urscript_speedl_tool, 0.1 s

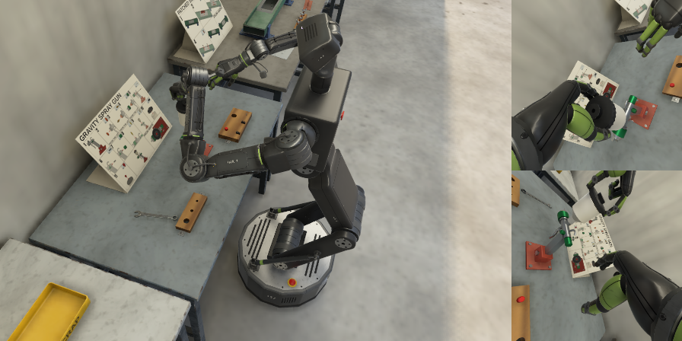R -92 1020 1312, -42 90 14, -79 -28 -54, 83, tips 15 -3 124, 23 96 126, 6 96 125, -10 40 66, -21 39 60. L -204 953 1098, -4 100 -2, 60 1 -80, 72, tips 15 -4 125, 23 -91 126, 6 -92 125, -11 -43 56, -22 -42 51. Base. Camera 2042, 4 77 64, 100 -6 0

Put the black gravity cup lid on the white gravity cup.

speedl(in_tool([0.000, 0.000, 0.000, 0.00, 0.00, 0.00]), a=5) # right
rq_move(34) # right
set_thumb([0.000, 0.000, 0.000]) # right
set_index([0.000, 0.000, 0.000]) # right
set_middle([0.000, 0.000, 0.000]) # right
set_ring([0.000, 0.000, 0.000]) # right
set_little([0.000, 0.000, 0.000]) # right
speedl(in_tool([0.011, -0.005, 0.023, 0.00, 0.00, 0.00]), a=5) # left
rq_move(102) # left
set_thumb([0.000, 0.000, 0.000]) # left
set_index([0.000, 0.000, 0.000]) # left
set_middle([0.000, 0.000, 0.000]) # left
set_ring([0.000, 0.000, 0.000]) # left
set_little([0.000, 0.000, 0.000]) # left
set_base([0.000, 0.000, 0.00])
